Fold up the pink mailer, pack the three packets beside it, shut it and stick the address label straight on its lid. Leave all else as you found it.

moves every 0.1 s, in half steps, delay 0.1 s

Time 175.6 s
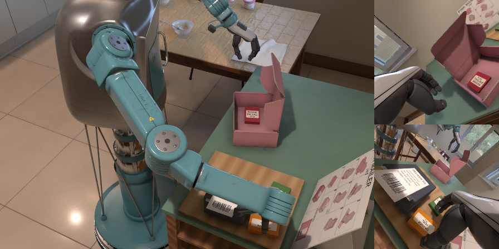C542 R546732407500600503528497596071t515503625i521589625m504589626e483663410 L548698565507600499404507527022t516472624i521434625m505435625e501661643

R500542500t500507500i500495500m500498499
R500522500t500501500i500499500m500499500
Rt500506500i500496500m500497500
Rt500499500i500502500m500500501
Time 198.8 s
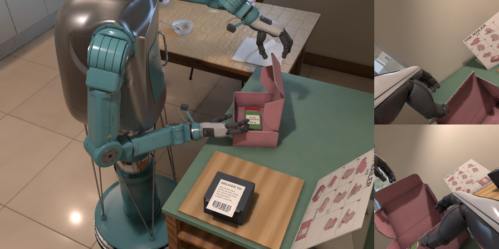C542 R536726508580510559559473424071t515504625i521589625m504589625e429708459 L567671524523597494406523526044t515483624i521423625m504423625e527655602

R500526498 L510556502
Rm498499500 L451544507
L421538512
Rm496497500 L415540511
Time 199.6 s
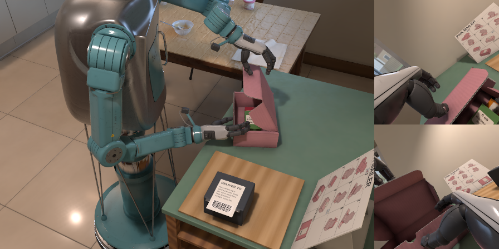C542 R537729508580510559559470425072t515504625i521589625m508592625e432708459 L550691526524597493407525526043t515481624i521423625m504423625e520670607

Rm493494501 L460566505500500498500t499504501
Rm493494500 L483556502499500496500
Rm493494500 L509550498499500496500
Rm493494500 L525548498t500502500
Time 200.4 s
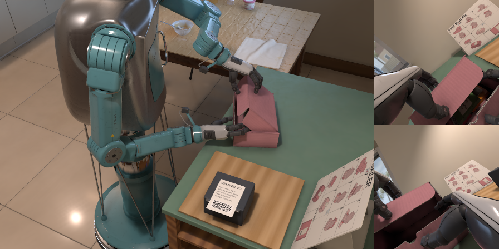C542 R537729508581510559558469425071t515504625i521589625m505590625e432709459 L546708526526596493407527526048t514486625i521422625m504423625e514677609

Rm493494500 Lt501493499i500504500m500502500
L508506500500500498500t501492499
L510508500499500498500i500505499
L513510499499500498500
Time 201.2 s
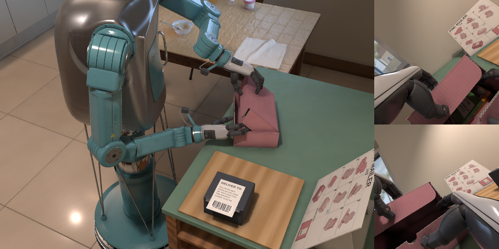C542 R537728508580509559558469425071t515504625i521589625m504590625e432709459 L548709526530595492409531526043t515483624i521425625m504425625e514677610

L518502500
L515502499
L511502498500500498500t500496500
hold
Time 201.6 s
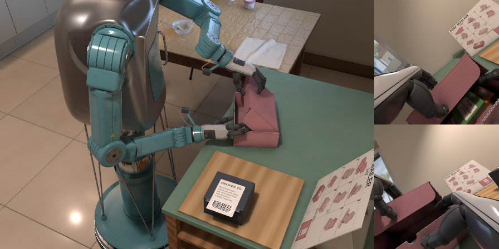C542 R537728508580509559558469425071t515504625i521589625m504590625e432708459 L549709526531595491409532526041t515482624i521426625m504425625e514677611

hold
hold
R492508498t501498500i500503500m494497500 Lt499497500
R488498499m494498500
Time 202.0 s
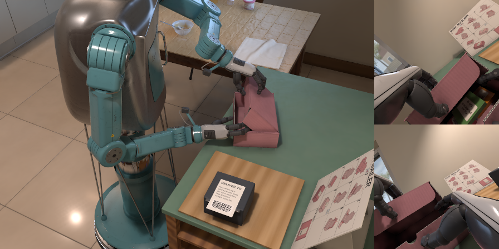C542 R537728508580510559558469425071t515504625i521589625m504590625e432708459 L550709526531595491409532526040t515481624i521427624m504425625e514677610

R484492498
R481488495505500503500m495498500
R479490476t500499500m496499500
R476492455m498501500 Lt500494499i500503500m500503499
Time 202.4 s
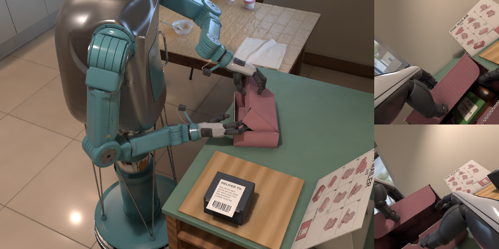C542 R533726506580510559560472425073t515502625i521592625m498588626e427707457 L550709526531595491409532526040t515481624i521426625m504425625e514677610

R472494444m500502499
R474496446m501503499 L504502501500500498500i500504500m500503500
R483498467500500500500m502503500 L498510501496498489500t499496500
R495500488m504502500 L491520504494498480500
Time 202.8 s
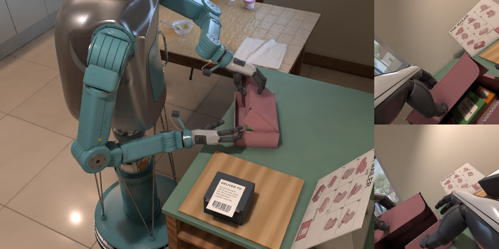C542 R528725497580510559560472425075t515501625i521592625m498590625e422704450 L550709526533594491410534526037t515479624i521426625m504427625e514677610

Rm505502500 L486528505494500474500
Rm504501500 L488528505492500473500
L489530504492500473500t500494499i500505499m500503499
Rm501500500 L489530504494500474500e476522505
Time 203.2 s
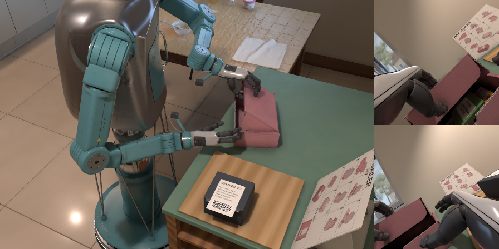C542 R528725496580510560560472425076t515501625i521592625m503592625e421704448 L547714526549586486417551523037t514479624i521427625m504428625e508683612

L491530504494500474500e479520501
L493528503493500476500e480520499
L495520503495500485500
hold
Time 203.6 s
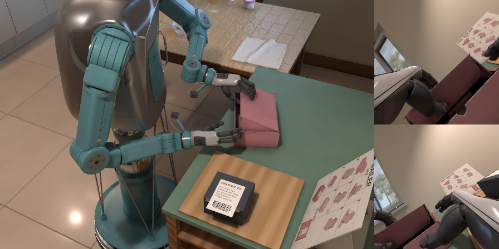C542 R528725496580510560560472425076t515501625i521592625m504592625e422704448 L545719527563575482427566520035t514478624i521427625m504428625e504687613

L504504501500500498500
L504502501
hold
R500500498498498501500t500502500i500497500m500497500 Lt500496500i500503500m500502500
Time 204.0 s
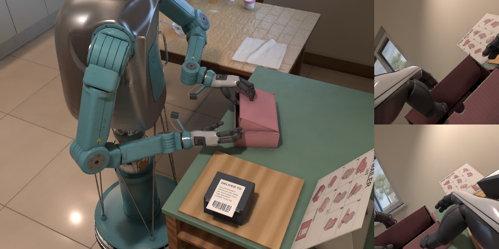C542 R528725496580510560560472425076t515501625i521592625m504592625e421704448 L545720527564574482429567520035t514478624i521428625m504428625e503688613

R502494490488492505500t500508500i500495500m500495500 L499504504501500504500t500499500i500501500m500501500
R507488481475486510500t500510500i500495500m500495500 L495508505503502507500t500501500i500499500m500499500
R507484477470482513500t500504500i500495500m500495500 L492510506502502509500t500501500i500499500m500499500
R505486479470482513500t500503500i500495500m500495500 L492508506504502511500t500501500i500499500m500499500
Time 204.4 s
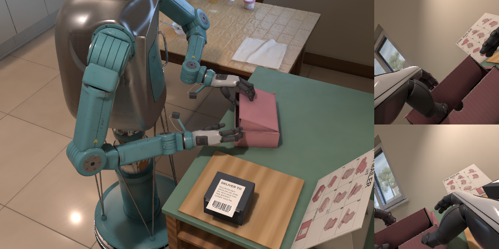C542 R529723494574522563566467433064t515509625i521587625m504588625e420702445 L544721527562576482427564522040t515481625i522425625m504426625e503688614

R504488482472484512500t500499500i500499500m500499500 L497502505505500514500t499500500i500499500m500499500
R505486487478486507500t500507500i500496500m500498500 L499500504506500518500m500500499
R505482489481486504500t500501500i500498500m500498500 L500498502505500522500t499500499
R504486484475484509500t500504500i500496500e471514621 L500496500508500527500i500501499
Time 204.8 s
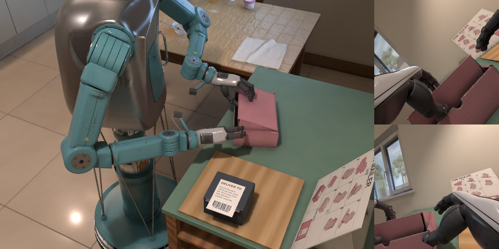C542 R530721490564539566576461449058t515511625i521583625m504585625e414701446 L543721528553583484420555524045t514483625i522423625m504423625e503686615

R503488480470484513500t500512498i500490499m500494499e491512590 L500494500510500529500
R506496475467484519500t500499500i500501500m500499500e512508526 L500498498509500531500i500502499m500503499
R507490477467482517500t500497500i500503500e525506473 L500504498509500531500t501496500i499501500m500501500
R507486479468482515500e530506452 L498506500509500531500t501493500i499503501
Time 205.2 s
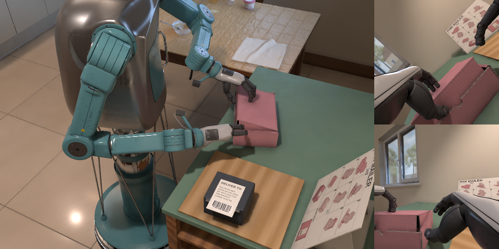C542 R530719485550561562586459470051t515514624i521580625m504581625e414703460 L542721529531594491409533527045t514483624i521423624m504423624e508682613

R507486481468482513500i500502500 L498508500509500533500m500501501
R507486481470482513500 L496508499509500531500t501494499i500504500m500503500
R507484481470480513500 L494508499508500527500t501495500i500505500m500504500e517486490
R507484481468480513500 L494508501507500522500t500499500i500503500m500502500
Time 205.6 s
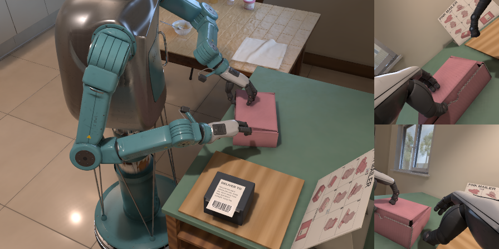C542 R531716481535578551593464491056t515512624i521582625m504582625e422704450 L541723529510599497405511528037t515477623i521425625m504424625e512680611

R507486481468480513500 L494508501508500520500t500507501i500498500m500499500
R506488483470482513500 L496510499505500514500i500497500
R506488483470482513500 L498512500i500497500
R506486483468480513500 L500510500500500502500i501497500
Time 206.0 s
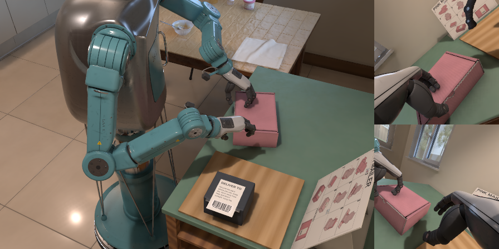C542 R532715477522590538596472509056t515512624i521582625m504582625e431704441 L539724529501600500404500528043t515482624i521424625m504423625e513679609

R508486483468480513500 L500502500
R508488483470482513500 L500482500
R506488483470482515500 L503462503
R506488485470480515500 L522462528i500501500
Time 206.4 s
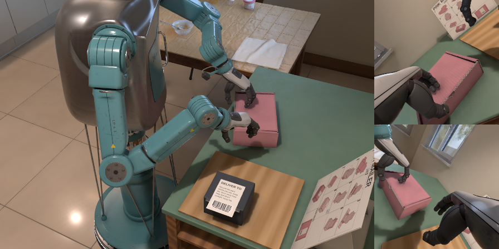C542 R533712472509598518595486528056t515512624i521582625m504582625e444701432 L539722529500600500404500528046t515483624i522422625m504423625e513679610

R506490483470482513500 L542478557500502500500e499466555
R498490481481500512500 L553488572e494462570
R487488478493520513500 L554490575500502500500
R483488477501532513500 L552490574500502500500
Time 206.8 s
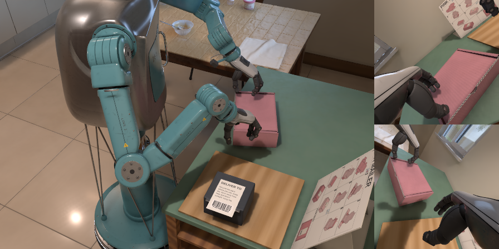C542 R532710468498600501594501534056t515512624i521582625m504582625e456696427 L548718541500600500404500529045t515483624i522423625m504423625e513672619

R483488477503536513500 L555490573500502500500
R483490477501538513500 L554490575500502500500
R485490478501536513500 L554490575500502500500
R485490476503536513500 L554488575500502500500
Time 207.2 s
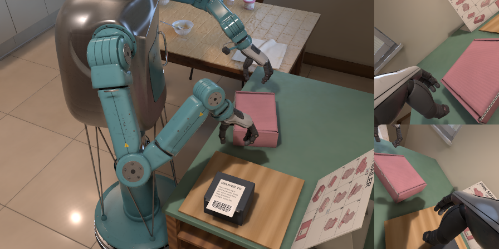C542 R528708463490599504599510508056t515512624i521582625m504582625e457697428 L560715557500600500405500531045t515483624i522423625m504423625e509666631

R485488476503536513500e511488488 L551490570
R486490474501536513500e512474468 L533494545
R488490474501536513500e514468460 L512498517
R488490474503538513500e513466462
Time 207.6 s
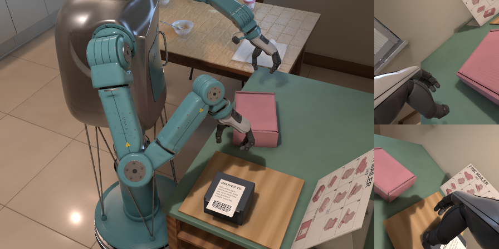C542 R524705457482598511595520478056t515512624i521582625m504582625e460693423 L568714569500600500405500532045t515483624i522423625m504423625e506661638

R488490474503538513500e513464464
R488490472503536513500e512466466
R490490473503536513500e511460463
R490490473501536513500e510450457
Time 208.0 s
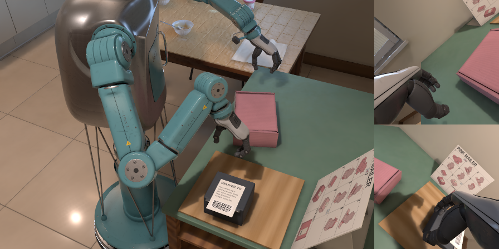C542 R522703452477596518585529456056t515512624i521582625m504582625e461687417 L568714569500600500405500532045t515483624i522423625m504423625e506661638

R490490471501536513500e507444454
R490492471504536511500e503448460
R492492471504536509500e500454467
R494496472501538506500e496458472
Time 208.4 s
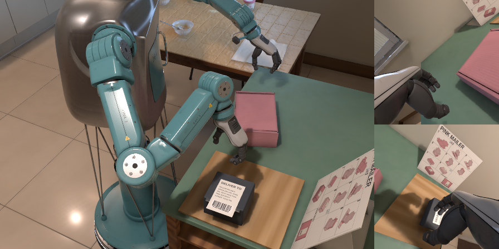C542 R520701446475593526568536436056t515512624i521582625m504582625e463676408 L568714569500600500405500532045t515483624i522423625m504423625e506661638

R496498472500538502500e492458473 L500498500
R498502473500538500500e490458475
R499502471500538500500e489458477
R497502470500540500500e489458479
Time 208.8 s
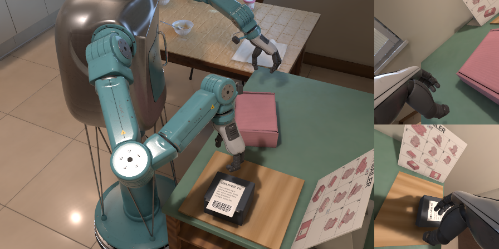C542 R519701441481593532546537420056t515512624i521582625m504582625e461667402 L568714569500600500405500531045t515483624i522423625m504423625e506661638

R497502470500538500500e490460481
R497502469500538500500e492460484
R499502469500538500500e491468486
R499502469500538500500e490478489
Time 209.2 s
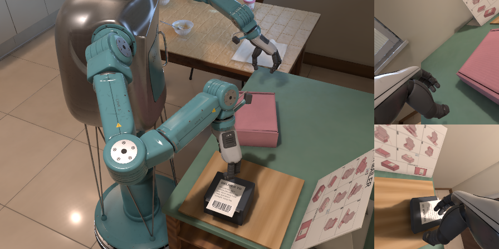C542 R519701434491593536521537410056t515512624i521582625m504582625e459659398 L568714569500600500405500532045t515483624i522423625m504423625e506661638

R497502469500538500500e492478492
R498500467500538500500e493480494
R498502467500540500500e493488496
R498502467500540500500
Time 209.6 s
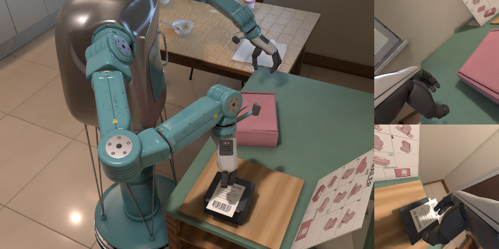C542 R519701427502593538494538408056t515512624i521582625m504582625e457654396 L568713569500600500405500531045t515483624i522423625m504423625e506661638

R498502465500538500500
R498502465500538500500
R496504464500536500500
R484522447498524500500
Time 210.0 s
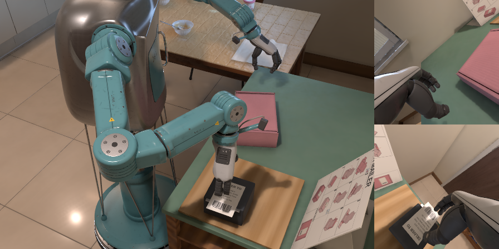C542 R519702420513593536468538413056t515512624i521582625m504582625e455652396 L568714569500600500405500532045t515483624i522423625m504423625e506661638

R473542432498510500500
R477534449
R490512481500500500500
hold
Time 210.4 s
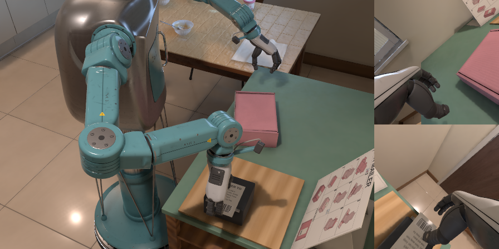C542 R515708409516593534461538416056t515512624i521582625m504582625e449646394 L568714569500600500405500532045t515483624i522423625m504423625e506661638

R500500500
hold
R500502500
R501516504
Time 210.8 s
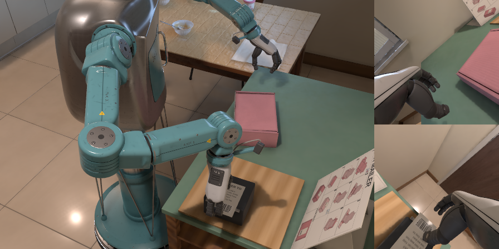C542 R515708409516593534461537416056t515512624i521582625m504582625e448645394 L568714569500600500405500532045t515483624i522423625m504423625e506661638

R500534508
R500544508500502500500
R500544508
R502542509
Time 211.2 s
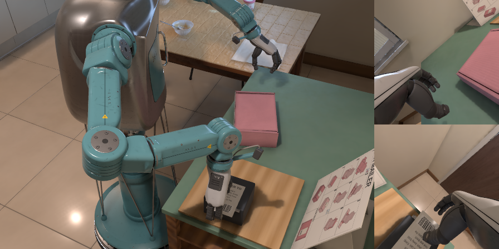C542 R515715410516593534461537416056t515512624i521582625m504582625e449649394 L568714569500600500405500532045t515483624i522423625m504423625e506661638

R502542511
R505528515
R509510521
R512500526
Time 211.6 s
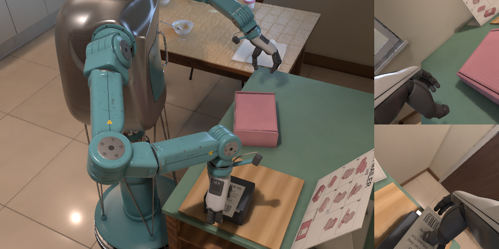C542 R516722413516593534461537416056t515512624i521582625m504582625e451654395 L568714569500600500405500532045t515483624i522423625m504423625e506661638

R512500526
R508500516
hold
hold
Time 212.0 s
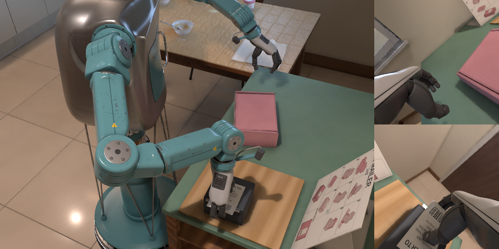C542 R518722417516593534461537416056t515512624i521582625m504582625e453658397 L568714569500600500405500531045t515483624i522423625m504423625e506661638

R500500500
Rt500503500i500498500m500498500
R500494500t500505500i500495500m500495500
R499488498t500505500
R499484498t500505500i500495500m500495500
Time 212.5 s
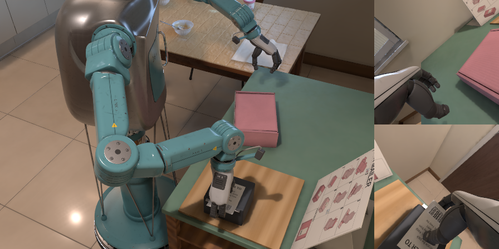C542 R518722417516593534461537416050t515514624i521579625m504579625e453657397 L568714569500600500405500532045t515483624i522423625m504423625e506661638

R499484498t500504500i500495500m500495500
R499482498t500504500i500495500m500495500
R499484498t500504500i500495500m500495500
R499490498t500504500i500495500m500495500
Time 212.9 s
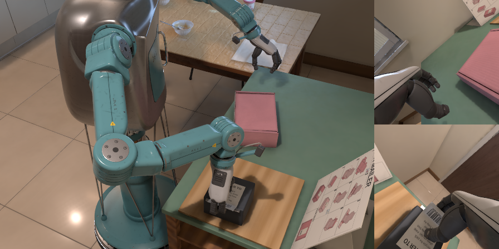C542 R518718417516593534461537416041t515519624i521574625m504574625e453656396 L568714569500600500405500532045t515483624i522423625m504423625e506661638

Rt500504500i500495500m500495500
Rt500504500i500495500m500495500
R498500500500502502500t500504500i500495500m500495500
R499500498498502501500t499505500i500495500m500495500
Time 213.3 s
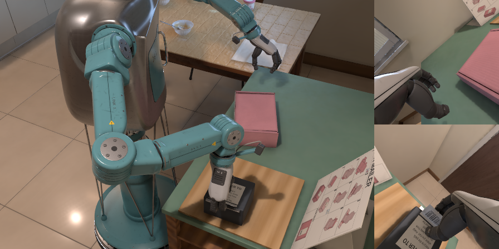C542 R518717416516593534461537416030t516523625i521568625m504568625e453655396 L568714569500600500405500532045t515483624i522423625m504423625e506661638

Rt499505500i500495500m500495500
R498502500t500505500i500495500m500495500
Rt500505500i500495500m500495500
R498500500498498501500t500505500i500495500m500495500
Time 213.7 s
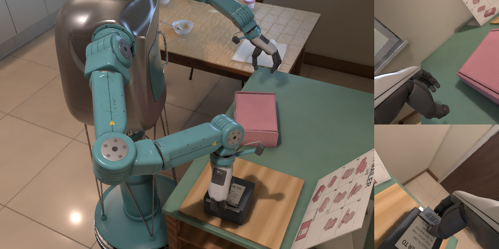C542 R517717416516593533460536416019t515528625i521562625m504562625e453655396 L568714569500600500405500531045t515483624i522423625m504423625e506661638

R499500498t500505500i500495500m500495500
Rt500505500i500495500m500495500
Rt500505500i500495500m500495500
R498500500t500505500i500494500m500495500
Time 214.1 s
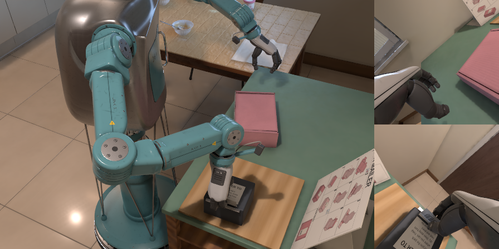C542 R517717416515594532460535415007t515534625i521557626m504556625e453655396 L568714569500600500405500532045t515483624i522423625m504423625e506661638

R498500500498502501500t500505500m500496500
Rt500505500m500497500
R500498500500500500500t500503499i500497499m500499499
R501484502t501509496i500494497m500497498
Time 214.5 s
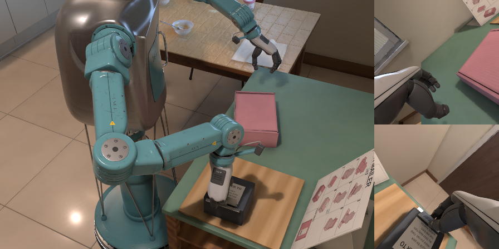C542 R517717416515594531459534415000t515538625i521552626m504552626e453655396 L568714569500600500405500532045t515483624i522423625m504423625e506661638

R504466509t501514494i499490496m501495497
R507452514t501516494i499490496
R508446518502500499500
R510442519m500495498
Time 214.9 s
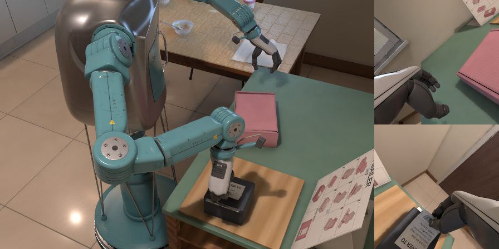C542 R517711417515594531460534415000t515540624i521550625m504551625e454655396 L568714569500600500405500532045t515483624i522423625m504423625e506661638

R509440521502500499500t501514495i499490496e518490500
R511440521504500499500e521482499
R509442521e523478499
R505462514e516486500
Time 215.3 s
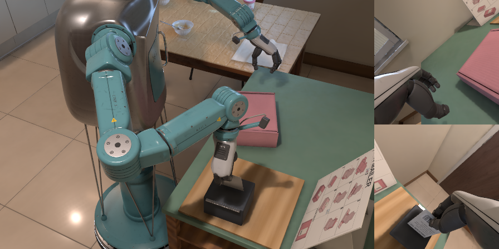C542 R520697422516593533460537416000t515540624i522550625m504551625e459651396 L568714569500600500405500531045t515483624i522423625m504423625e506661638

R503486505
hold
hold
R510502527502484500500e516502504
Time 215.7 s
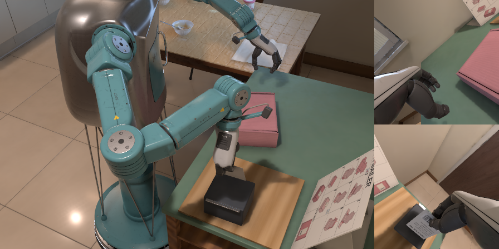C542 R520693423516593533460537416000t515540624i522550625m504551625e460650396 L568714569500600500405500532045t515483624i522423625m504423625e506661638

R522504555502468500500t502512496i499492497m500496498e537504511
R527504568500460500500t501510496i499493497e548500513
R525504568500460498500t501509497m500497498e548498515
R526502566500462498500i499494497e549496518
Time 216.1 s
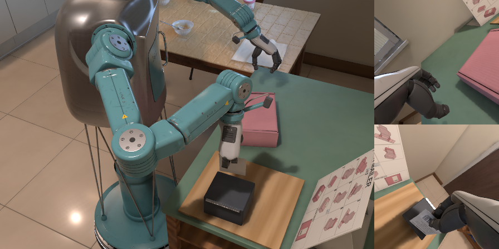C542 R524694433509593536477537410000t516540624i522550625m504551625e467651398 L568714569500600500405500531045t515483624i522423625m504423625e506661638

R526502566500462500500t501508497i499495498e553492521
R526504566500460500500e551488520
R526504566500460500500e550484522
R525502568502462500500t501507498m501498499e552480525
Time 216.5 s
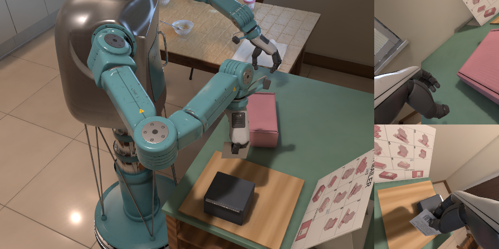C542 R529695449497593537507537407000t516540624i521551625m504551625e480648404 L568714569500600500405500531045t515483624i522423625m504423625e506661638

R525502568502462500500e549480526
R526504566500462500500e548482530
R526504566500462498500i499495498e546492533
R525502568502462499500e545498537
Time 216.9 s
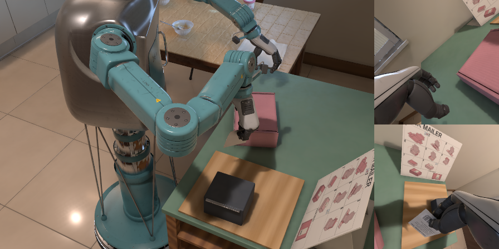C542 R534695463486593535533537413000t516540624i521551625m505551625e491645410 L568714569500600500405500531045t515483624i522423625m504423625e506661638

R525502568502462500500
R525502568502462500500
R525502568502460500500
R525502568502460500500
